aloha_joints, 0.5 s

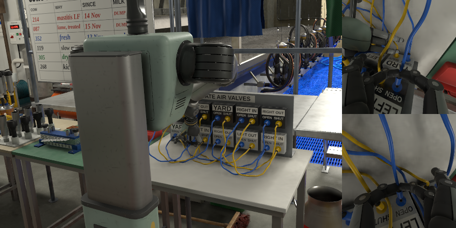R joints 78 -12 -119 50 -41 -8 70, 644 151 39, 36 23 -90, 2 97 25, 0, tips 0 -11 129, 23 77 145, 0 6 132, -23 78 145. L joints 89 53 -103 90 -51 2 43, 642 266 166, 31 -29 -90, -4 95 -32, 0, tips 0 10 128, 23 -78 145, 0 -5 131, -23 -78 145. Torso joints 797. Base. Camera -842 -633 668, 83 49 -27, 50 -87 -6
[1.547, 0.922, -1.797, 1.572, -0.885, 0.029, 0.746, 0.00, 0.000, 0.010, 0.128, 0.023, -0.078, 0.145, 0.000, -0.005, 0.131, -0.023, -0.078, 0.145, 1.363, -0.209, -2.068, 0.872, -0.720, -0.134, 1.224, 0.00, 0.000, -0.011, 0.129, 0.023, 0.077, 0.145, 0.000, 0.006, 0.132, -0.023, 0.078, 0.145, 0.797, 0.000, 0.000, 0.000]

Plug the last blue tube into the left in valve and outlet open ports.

[1.543, 0.878, -1.793, 1.494, -0.889, 0.055, 0.732, 0.00, 0.000, -0.013, 0.110, 0.023, -0.077, 0.146, 0.000, 0.028, 0.097, -0.023, -0.077, 0.146, 1.345, -0.252, -2.076, 0.738, -0.717, -0.064, 1.174, 0.00, 0.000, 0.012, 0.110, 0.023, 0.078, 0.145, 0.000, -0.029, 0.096, -0.023, 0.077, 0.145, 0.797, 0.000, 0.000, 0.000]
